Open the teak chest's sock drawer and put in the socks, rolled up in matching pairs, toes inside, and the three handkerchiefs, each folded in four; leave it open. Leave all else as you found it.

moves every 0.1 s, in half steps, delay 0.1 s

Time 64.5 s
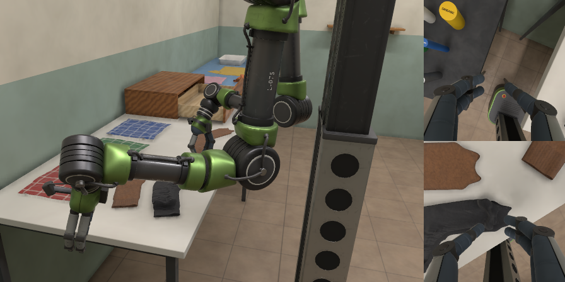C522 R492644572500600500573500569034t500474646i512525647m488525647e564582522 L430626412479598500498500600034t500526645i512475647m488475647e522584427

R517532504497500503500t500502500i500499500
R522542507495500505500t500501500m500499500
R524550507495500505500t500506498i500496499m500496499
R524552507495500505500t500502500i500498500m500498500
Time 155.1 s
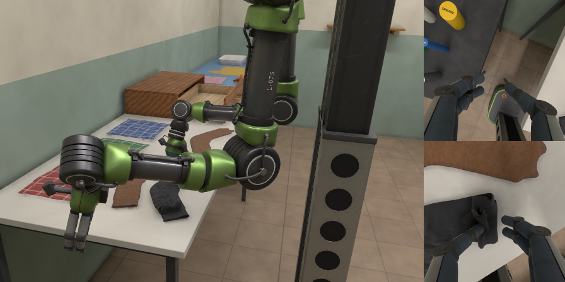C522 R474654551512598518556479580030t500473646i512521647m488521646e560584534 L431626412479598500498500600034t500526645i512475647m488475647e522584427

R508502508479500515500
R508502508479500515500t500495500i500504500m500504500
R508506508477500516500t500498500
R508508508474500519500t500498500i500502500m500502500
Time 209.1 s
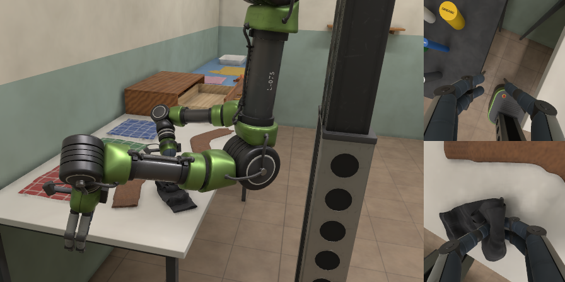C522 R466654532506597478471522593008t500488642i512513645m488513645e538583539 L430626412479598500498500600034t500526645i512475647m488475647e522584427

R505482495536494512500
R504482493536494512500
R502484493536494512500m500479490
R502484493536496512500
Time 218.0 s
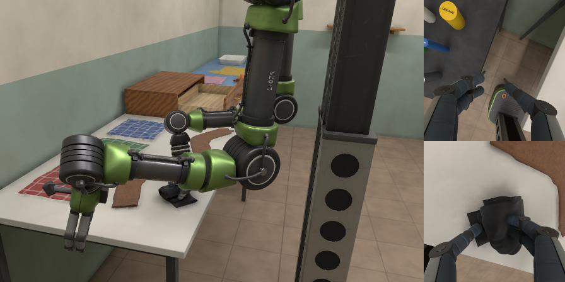C522 R474652514488596524457473586043t500470646i512530647m488530646e557584537 L430626412479598500498500600034t500526645i512475647m488475647e522584427

R496482499489518497500t500499500
R492476500484526494500
R492474500482528494500t500498500i500501500m500501500
R495472503484520494500
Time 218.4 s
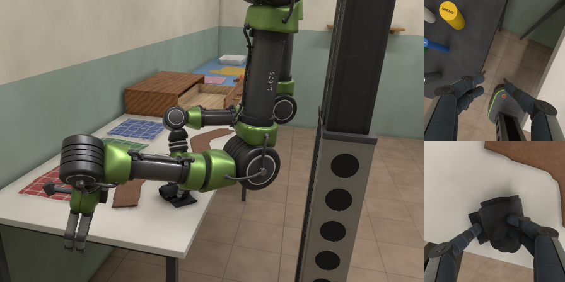C522 R473649513492598519465479592043t500469646i512530647m488530646e556584537 L430626412479598500498500600034t500526645i512475647m488475647e522584427

R498468507485512495500t500498500i500502500m500502500
R498466511487504497500i500502500
R499468513487500497500t500498500i500503500m500502500
R497468513487500497500i500502500
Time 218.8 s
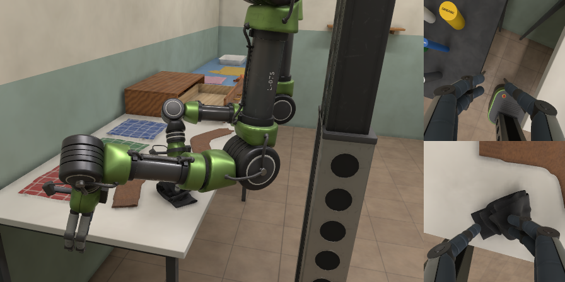C522 R473644514496599511472489595047t500467646i512531647m488531646e555584536 L430626412479598500498500600034t500526645i512475647m488475647e522584427

R497470513487500497500
R498478509
hold
R502496501500500498500
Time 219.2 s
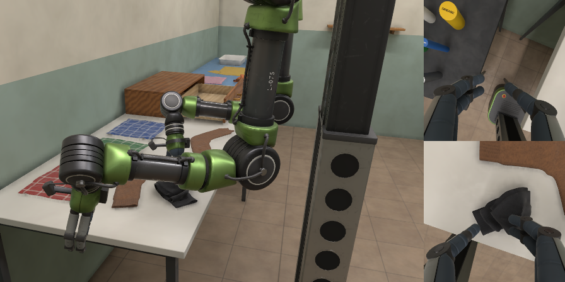C522 R472640516498600504471495596049t500466646i512533647m488532646e555584536 L430626412479598500498500600034t500526645i512475647m488475647e522584427

hold
hold
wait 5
R500498502
R497500515498500500500
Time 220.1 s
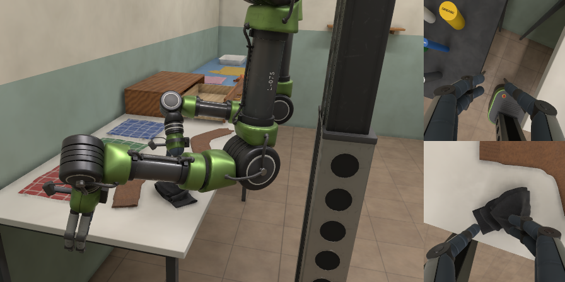C522 R472640516498600504472495596049t500466646i512533647m488532646e554584536 L430626412479598500498500600034t500526645i512475647m488475647e522584427

R494502528496500499500t500501500i500499500
R493504539493498498500m500499500
R491504541491498498500m500500501
R490504544491498498500t500505499i500496499m500497500
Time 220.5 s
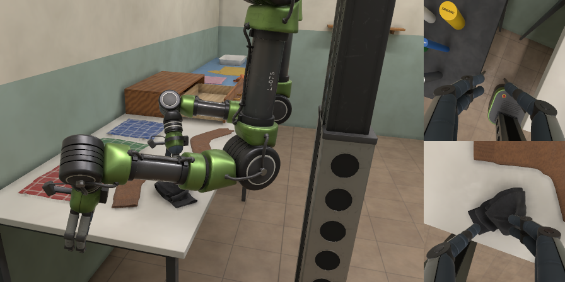C522 R471640520499600502471498596048t500467646i512532647m488532646e553584536 L430626412479598500498500600034t500526645i512475647m488475647e522584427

R490504544t500502500i500498500m500498500
R492504543493500498500t500506499i500495499m500496499
R492504543493500498500t500500501i500500501m500499500
R492504543493498498500t500499500
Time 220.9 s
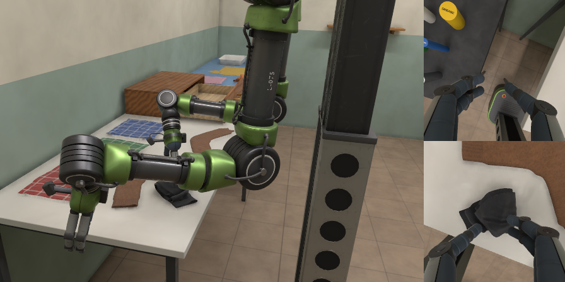C522 R469641527500600497471503596041t500471645i512529646m488530646e550584536 L430626412479598500498500600034t500526645i512475647m488475647e522584427

R490506544493498498500i500501500
R492518537487498497500
R494532528480500494500
R495544522475500492500
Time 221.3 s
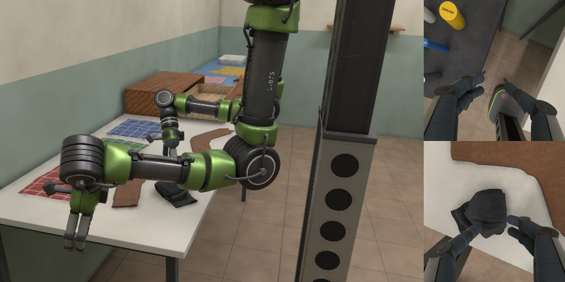C522 R467643534502600491470509595043t500469645i512529646m488530646e546584537 L430626412479598500498500600034t500526645i512475647m488475647e522584427

R496548519473500492500
R495546515478500493500
R498542511485500495500
R499540506489500497500
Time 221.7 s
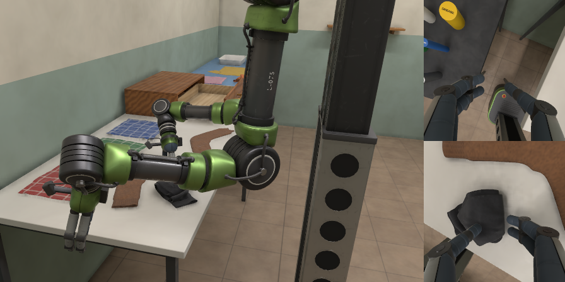C522 R467651537507597477471524592044t500469645i512529646m488530646e539583540 L430626412479598500498500600034t500526645i512475647m488475647e522584427

R501536504491500498500
R502526501
hold
hold
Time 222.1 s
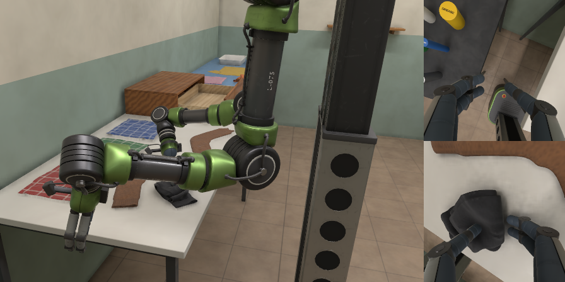C522 R466657537508596472471529591044t500469645i512529646m488530646e534582542 L430626412479598500498500600034t500526645i512475647m488475647e522584427

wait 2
Rt500501500
hold
R502500500498500500500t500503500i500498500m500498500
R501500498496500499500t500511497i500492498m500491498
R501500498493500498500t500501500i500499500m500499500
R503500495493500498500t500511498i500492499m500492499
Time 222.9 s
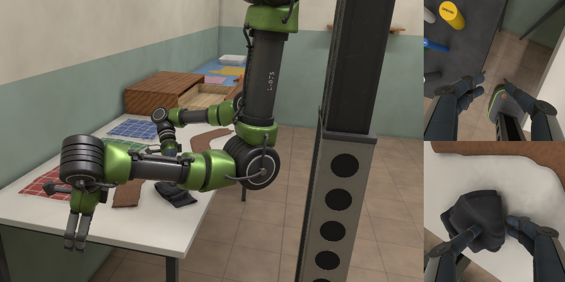C522 R466657537508595471471530591039t500472645i512528646m488528646e534582542 L430626412479598500498500600034t500526645i512475647m488475647e522584427

R503500495493500498500t500520493i500484496m500484496
R503500495491500498500t500530487i500476492m500476492
R503500495491500498500t500526487i500478492m500477492
R503500495491500498500t500515494i500486496m500486496
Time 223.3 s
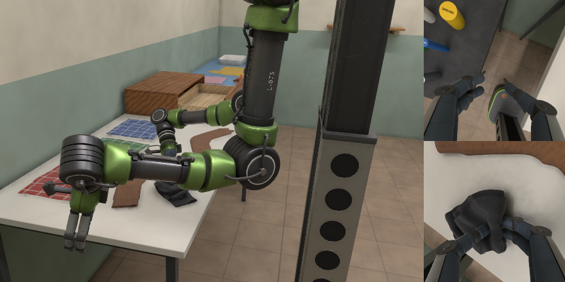C522 R467657536510594467471534589007t500489639i512514643m488514643e533582542 L430626412479598500498500600034t500526645i512475647m488475647e522584427

R503500495493500498500t500510498i500490498m500490498
R503502495491500498500t500507499i500493499m500492498
R503502495491500498500t500509497i500491497m500490497
R505502495491500496500t500507498i500492498m500492498
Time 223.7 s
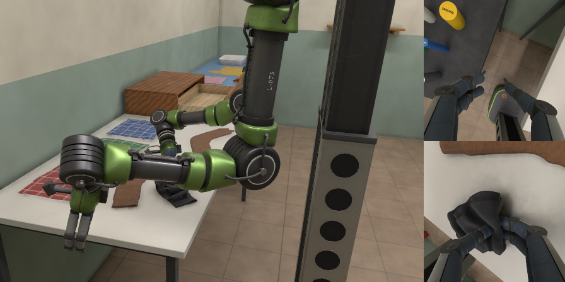C522 R467657535511592463472539588005t500491641i512512644m488513644e531581543 L430626412479598500498500600034t500526645i512475647m488475647e522584427

R503502495493500498500t500510497i500490497m500490497
Rm500490496
R501500498t500519490i500483492m500483492
R503498497504500501500i500482492m500482492
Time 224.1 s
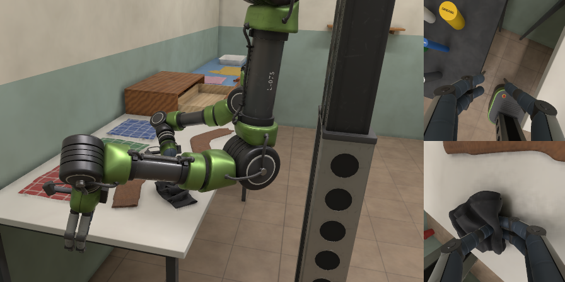C522 R467657535513590459473543586005t500491642i512512645m488512645e529581544 L430626412479598500498500600034t500526645i512475647m488475647e522584427

R505496495509500504500t500521488i500480491m500480491
R505496495515500505500t500521488
R503496495518500506500t500522488i500480491
R503496497518500506500m500479490
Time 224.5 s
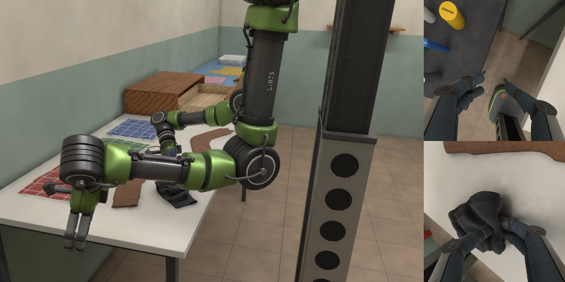C522 R467657534511592462472539588004t500491641i512511645m488512645e532582543 L430626412479598500498500600034t500526645i512475647m488475647e522584427

R503494497518500506500
R503496497520500506500
R503496497515500505500
R501498498
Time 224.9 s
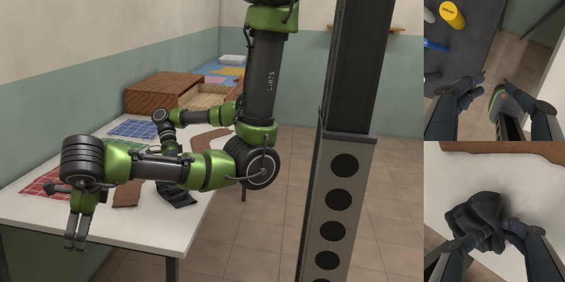C522 R468656534509596473471529591003t500492641i512512645m488512645e536583540 L430626412479598500498500600034t500526645i512475647m488475647e522584427

Ri500479490
R500498500502500501500
hold
hold
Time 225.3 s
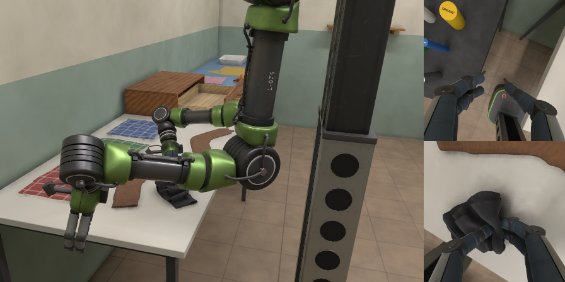C522 R467656534507597477471525592003t500492641i512512645m488512645e538583540 L430626412479598500498500600034t500526645i512475647m488475647e522584427

hold
hold
hold
R502500501
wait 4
R502496500504500501500
R503494497509498504500
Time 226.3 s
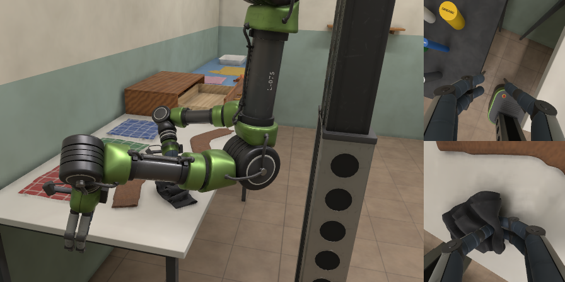C522 R467656534507597477470524592003t500492641i512512645m488512645e538583539 L430626412479598500498500600034t500526645i512475647m488475647e522584427

R503490497516496506500
R505486495521494509500
R504482493528492512500
R504480493532490513500
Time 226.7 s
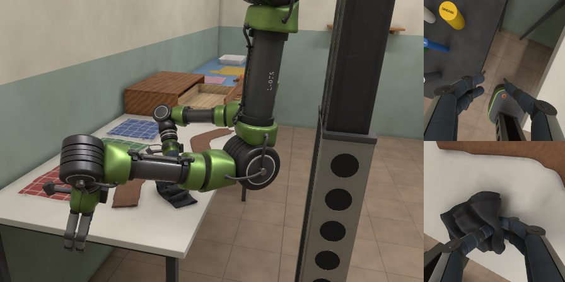C522 R468655533505599485468516593003t500492641i512512645m488512645e541583538 L430626412479598500498500600034t500526645i512475647m488475647e522584427

R506482490534490512500
R504482491534490512500
R506484490534490512500
R506484490532492515500
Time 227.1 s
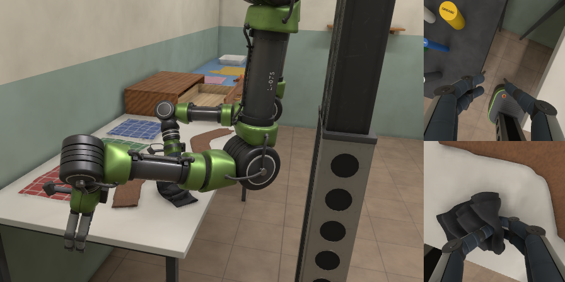C522 R468652532498600504463496593003t500492641i512512645m488512645e548584536 L431626412479598500498500600034t500526645i512475647m488475647e522584427

R508486490532494515500
R508486490533496517500
R507486488535498516500
R507486488535500516500
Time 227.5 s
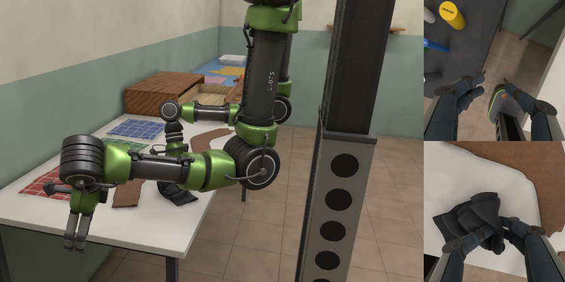C522 R469649531489597522460475588003t500493641i512512645m488513645e554584536 L430626412479598500498500600034t500526645i512475647m488475647e522584427

R507488486535500516500
R509488486533500517500
R509490486532500515500m500478489
R509490486533500517500
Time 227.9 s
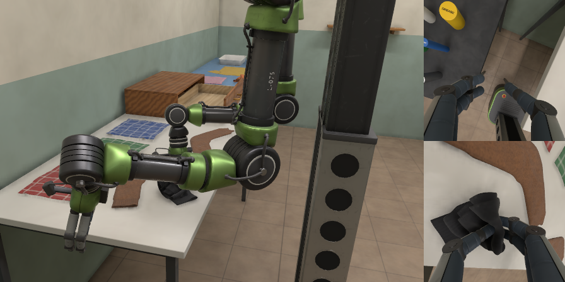C522 R469647529481589541463454581003t500493641i512512645m488513646e558584537 L430626412479598500498500600034t500526645i512475647m488475647e522584427

R510494483535500516500
R510496483535500516500
R510498481533498517500
R510500481533496517500
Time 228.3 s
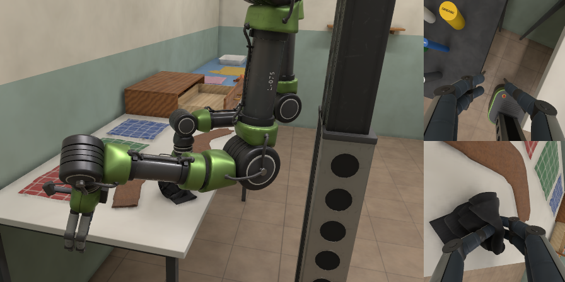C522 R471646527473577558468436570002t500493641i512513646m488513646e560584539 L430626412479598500498500600034t500526645i512475647m488475647e522584427

R512502481533492517500
R514506480531490517500
R513508478531488517500
R513512478530488515500
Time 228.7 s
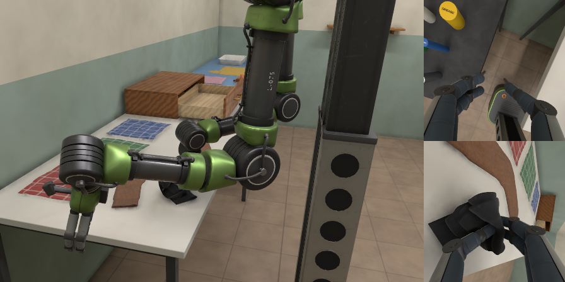C522 R472646524464562570473421555002t500494640i512513646m488513646e559584541 L430626412479598500498500600034t500526645i512475647m488475647e522584427

R513512478528488516500
R514512480526488514500
R512512483521490511500
R509508487516492508500
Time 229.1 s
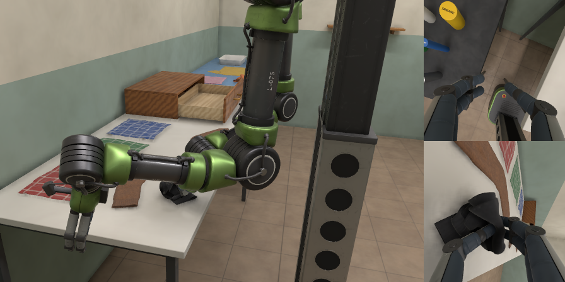C522 R473647521454545576478411539002t500494640i512513646m488513646e557584541 L430626412479598500498500600034t500526645i512475647m488475647e522584427

R506504492i500477489
R503502497
hold
hold
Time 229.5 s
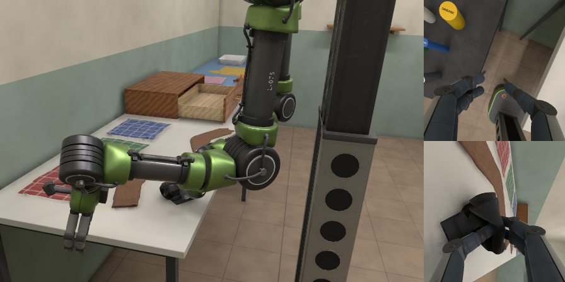C522 R474648519450538578480407532002t500494640i512513646m488513646e556584540 L430626412479598500498500600034t500526645i512475647m488475647e522584427

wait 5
R502498500500500502500
hold
hold
R505502497500498500500
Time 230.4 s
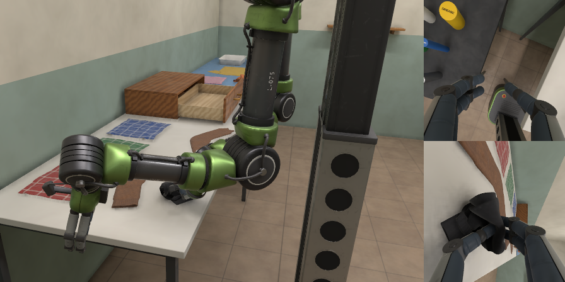C522 R474648519450537578480407532002t500494640i512513646m488513646e555584540 L430626412479598500498500600034t500526645i512475647m488475647e522584427

R509504494
R510506491500496500500
R510506491500494500500
R510506489500494500500
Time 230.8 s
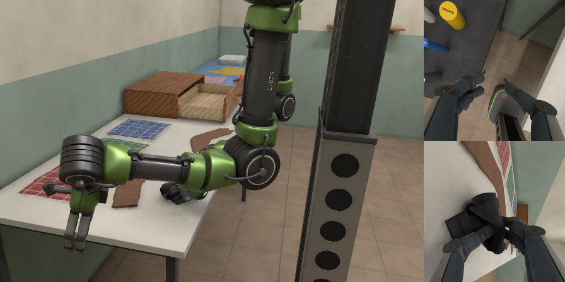C522 R475649518449537577480407532002t500494640i512513646m488513646e555584540 L430626412479598500498500600034t500526645i512475647m488475647e522584427

R510504489500494500500
R513504487495496495500
R514504482487498491500
R518506479483498488500
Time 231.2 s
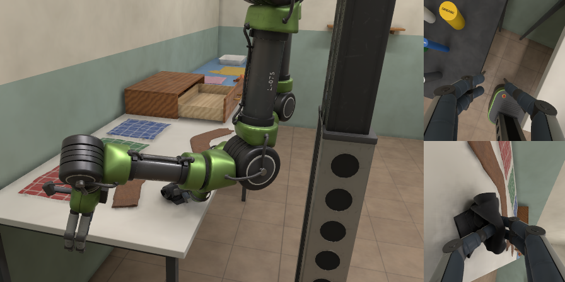C522 R477650516447539575478408532002t500494640i512513646m488513646e556584541 L430626412479598500498500600034t500526645i512475647m488475647e522584427

R518506479480500486500
R515504484480500486500
R510500491480500486500t500518490i500478489m500479490
R505500497481500488500t500516492i500480491m500481491
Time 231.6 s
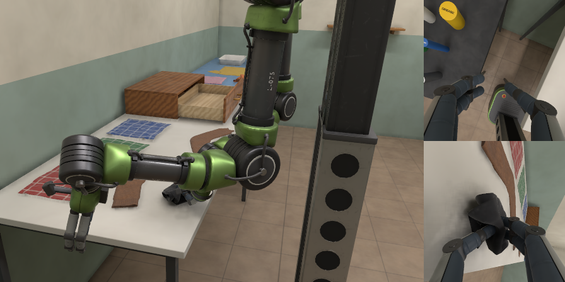C522 R479651512450551570470414542002t500494640i512513646m488513646e557584542 L430626412479598500498500600034t500526645i512475647m488475647e522584427

R503500497483500488500t500515493i500481492m500482492
R503500497483500488500t500509496i500486494m500486494
R505500495482500486500t500498502i500496498m500496499
R507500494478500485500t500490504i500503500m500503500
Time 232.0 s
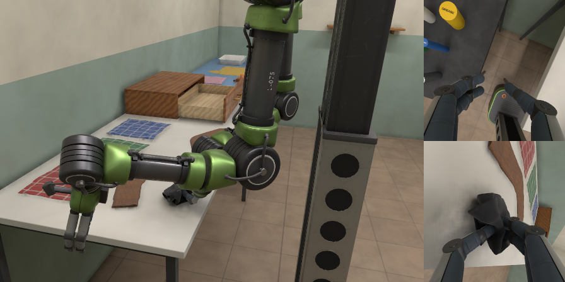C522 R480652511454562564464421550003t500493641i512513646m488513646e559583543 L430626412479598500498500600034t500526645i512475647m488475647e522584427

R508502492476500485500t500487505i500505501m500505501
R510504489475500483500t500488504i500506501m500506501
R510504489475500483500t500491502i500506501m500506501
R510502489473500480500t500497500i500503500m500503500
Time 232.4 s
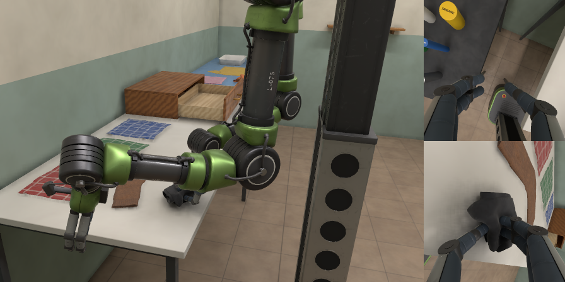C522 R481653510461574555458432560020t500480646i512518647m488518647e561583544 L430626412479598500498500600034t500526645i512475647m488475647e522584427

R510502489468500477500t500498499i500503500m500503500
R510502489465500475500
R510502489465500475500t500497500i500504500m500503500
R508500492468500477500m500504500
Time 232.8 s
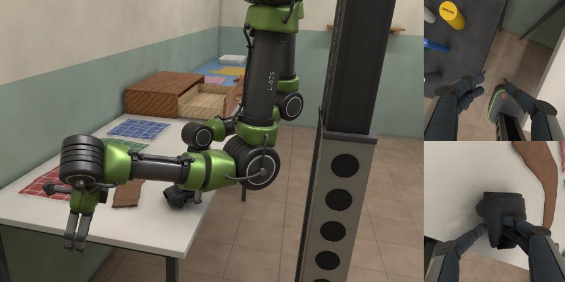C522 R483653508471587540450451571027t500477645i512521647m488521647e562583543 L430626412479598500498500600034t500526645i512475647m488475647e522584427

R506498492468498479500t500497500i500504500m500505500
R506498492468498479500t500496500i500504500m500506500
R506498492471500480500
R505498495480500486500
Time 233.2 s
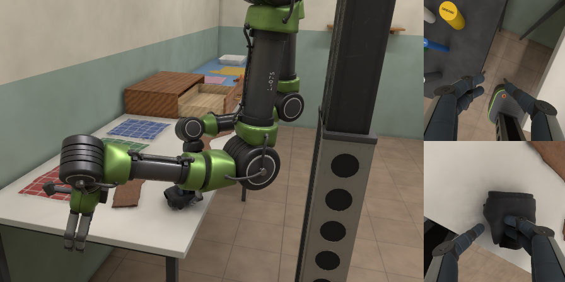C522 R484654506483596523444471578035t500474646i512525647m488527647e562583541 L430626412479598500498500600034t500526645i512475647m488475647e522584427

R504498499490500492500
hold
hold
hold
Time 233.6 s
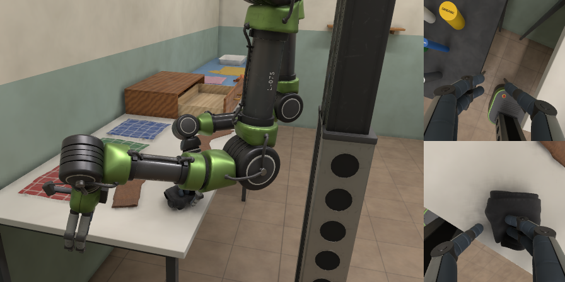C522 R484653505488598516443479579038t500472646i512527647m488528647e561583539 L430626412479598500498500600034t500526645i512475647m488475647e522584427

Rm500499499
hold
hold
Rm500499500
R502500500
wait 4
Rm500499501
hold
hold
hold
R504492499505500505500t500498500i500502500m500502500
R503484497510502508500t500499500
R501478496508512506500t500499500i500501500
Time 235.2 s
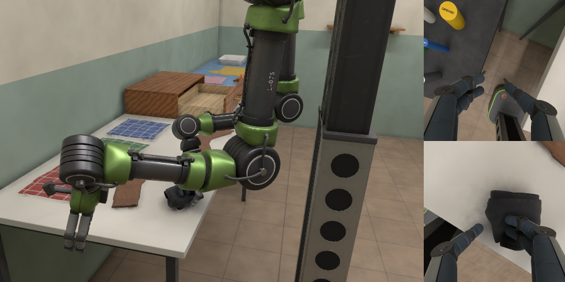C522 R484653505487598517443479579038t500472646i512527647m488526647e561583539 L430626412479598500498500600034t500526645i512475647m488475647e522584427

R498476499502522501500
R496476499495528497500
R492474500491530496500t500499500i500501500m500501500
R493474506490522494500
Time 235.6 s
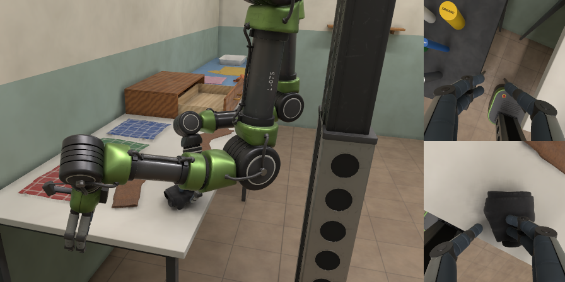C522 R484650505487597521451475584040t500471646i512528647m488528647e562583540 L431626412479598500498500600034t500526645i512475647m488475647e522584427

R493474512488512495500t500497500i500503500m500502500
R494476516488504495500
R494476518489500497500t500497500i500503500m500503500
R494476518491500496500
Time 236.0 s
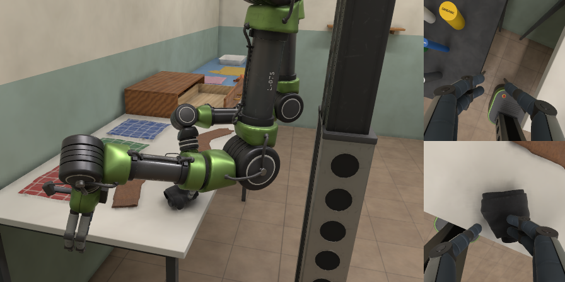C522 R482645506492598516459483590044t500469646i512530647m488530647e562583539 L430626412479598500498500600034t500526645i512475647m488475647e522584427

R494476518491500496500t500497500i500503500m500503500
R494476518490500494500
R494476518488500495500
hold
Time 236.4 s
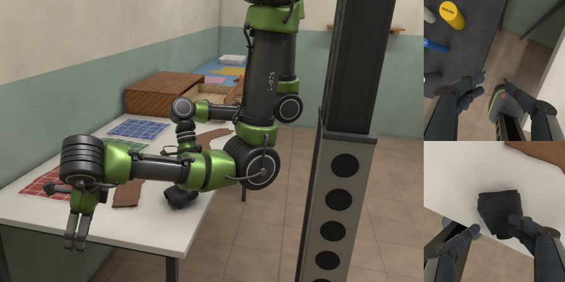C522 R481642508495599510459489590049t500466646i512533647m488532647e561583538 L430626412479598500498500600034t500526645i512475647m488475647e522584427

R499490506
hold
R502498501
hold
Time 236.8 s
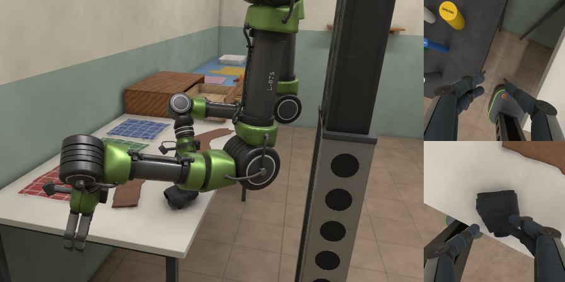C522 R481639510496600506458493591050t500466646i512533647m488533647e560584537 L430626412479598500498500600034t500526645i512475647m488475647e522584427

hold
B500498500
B500492500
B500483500
B501472501
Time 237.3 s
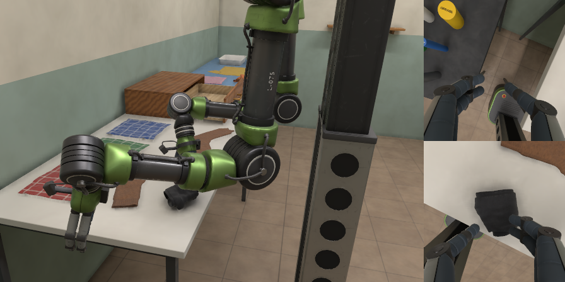C522 R481639511497600507458492591050t500466646i512533647m488533647e560584538 L431626413479598500498499600034t500526645i512475647m488475647e522584428

B501463501
B501455501
B500448501
B501442501
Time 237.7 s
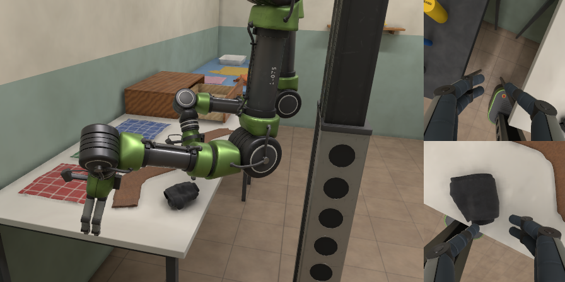C522 R484640528497600507458493591050t500466646i512533647m488533647e564584552 L435626430479598500498500600034t500526645i512475647m488475647e525584442

B501437501
B501433501
B501430501
B501428501
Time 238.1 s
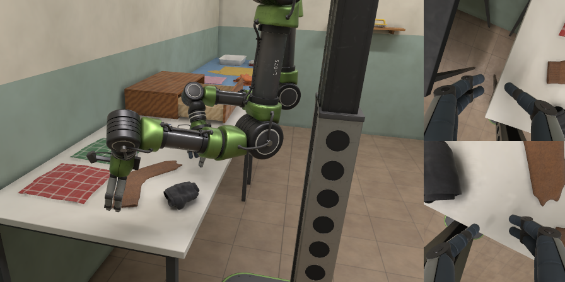C522 R490639553496600507458493590050t500466646i512533647m488533647e569584578 L441626455479598500497500600034t500526645i512475647m488475647e531584467

B501428501
B501429501
B502431501
B502435502
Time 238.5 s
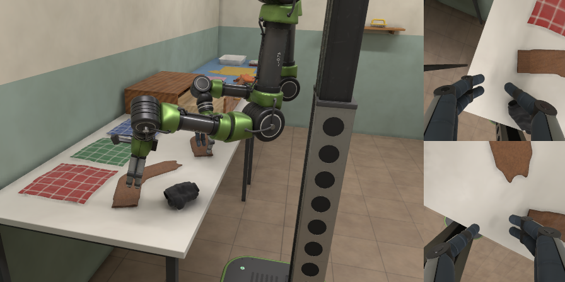C522 R497640583496600506458493590050t500466646i512533647m488533647e575584607 L447626485479598500497500600034t500526645i512475647m488475647e538584497

B501440502
B500446501
B500453500
B501461500
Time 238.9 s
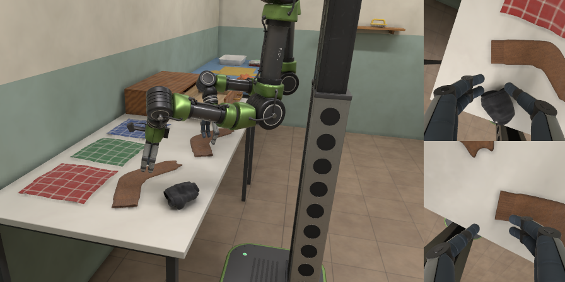C522 R502640607496600506457493590050t500466646i512533647m488533647e580584632 L453626509479598499496500600034t500526645i512475647m488475647e543584522

B501469501
B501478501
B500488500
hold
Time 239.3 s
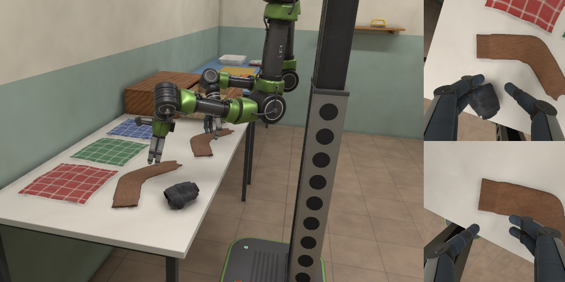C522 R504640619496600506457493590050t500466646i512533647m488533647e583584646 L455626520479598499496500600034t500526645i512475647m488475647e546584535

hold
hold
hold
hold
